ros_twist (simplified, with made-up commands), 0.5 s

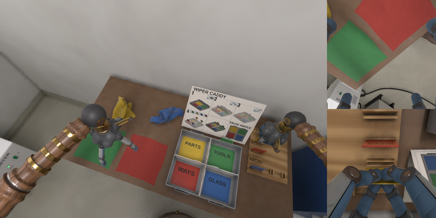R 825 -232 92, 1 0 -100, 71 71 0, 2, tips 0 -10 177, 10 -1 177, -1 11 178, -11 1 178. L 486 537 278, 0 0 -100, 2 -100 0, 195, tips 0 110 179, 110 0 179, 0 -110 179, -110 0 179. Base. Camera 315 229 1090, 45 15 -88, 32 -95 0

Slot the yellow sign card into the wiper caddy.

right_twist: {linear: {x: -0.077, y: 0.027, z: 0.116}, angular: {x: 0.00, y: 0.00, z: 0.00}}
right_gripper: {position: 0.000}
right_thumb: {thumb_x: -0.002, thumb_y: 0.000, thumb_z: 0.001}
right_index: {index_x: 0.000, index_y: 0.000, index_z: 0.000}
right_middle: {middle_x: 0.000, middle_y: 0.000, middle_z: 0.000}
right_ring: {ring_x: 0.000, ring_y: -0.002, ring_z: -0.002}
left_twist: {linear: {x: 0.000, y: 0.000, z: 0.000}, angular: {x: 0.00, y: 0.00, z: 0.00}}
left_gripper: {position: 0.195}
left_thumb: {thumb_x: 0.000, thumb_y: 0.000, thumb_z: 0.000}
left_index: {index_x: 0.000, index_y: 0.000, index_z: 0.000}
left_middle: {middle_x: 0.000, middle_y: 0.000, middle_z: 0.000}
left_ring: {ring_x: 0.000, ring_y: 0.000, ring_z: 0.000}
cmd_vel: {linear: {x: 0.000, y: 0.000}, angular: {z: 0.000}}
